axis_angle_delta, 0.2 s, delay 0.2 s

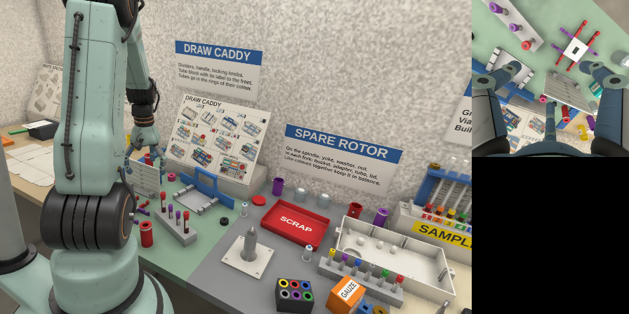R 333 214 1034, 1 -1 -100, -1 100 -1, 102, tips 0 -59 147, 51 29 147, -51 29 147. Base. Camera -235 -369 1474, 81 38 -44, 46 -89 8

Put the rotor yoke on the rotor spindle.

position: -4.7 6.9 -5.5; rotation: 0.96 0.28 0.02 0.5; gripper: 10.2; thumb: 0.0 0.1 0.0; index: 0.0 0.0 0.0; middle: 0.0 0.0 0.0
